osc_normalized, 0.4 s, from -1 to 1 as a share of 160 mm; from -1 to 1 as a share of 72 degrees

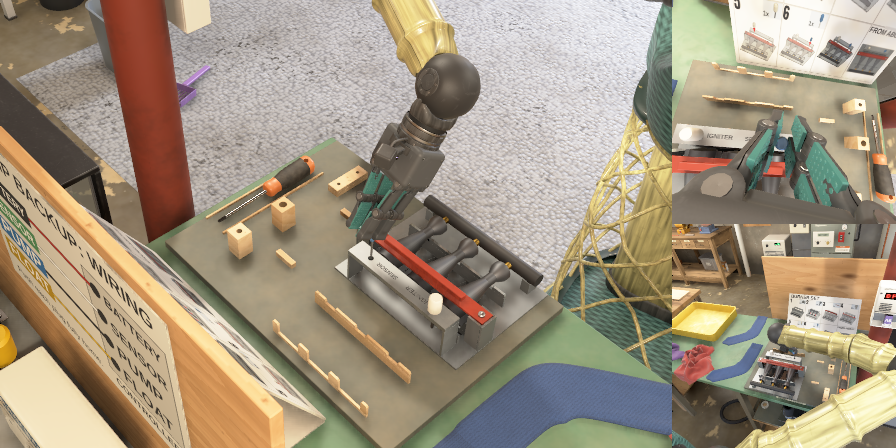R 681 -378 165, 46 -21 -86, -41 -91 0, 15. Camera 1481 71 1108, -59 -37 -72, -54 84 1

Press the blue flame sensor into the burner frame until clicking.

[-0.002, -0.004, -0.065, 0.000, 0.000, 0.000, 1.00]
